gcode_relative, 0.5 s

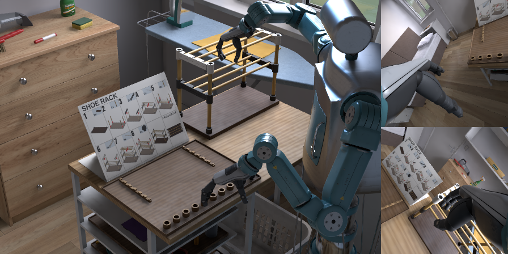R 395 -392 370, 0 -1 -100, 88 -48 1, 38, tips 15 20 125, 24 73 125, 6 73 125. L 444 311 234, 0 0 -100, -100 0 0, 96, tips 15 12 123, 21 -106 124, 4 -106 125. Base. Camera 556 1741 1362, -1 -85 -52, -100 1 0

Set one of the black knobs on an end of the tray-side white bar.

T1 G91 G1 X36.5 Y99.6 Z-68.7 A0.1 B0.3 C11.9 S37.9
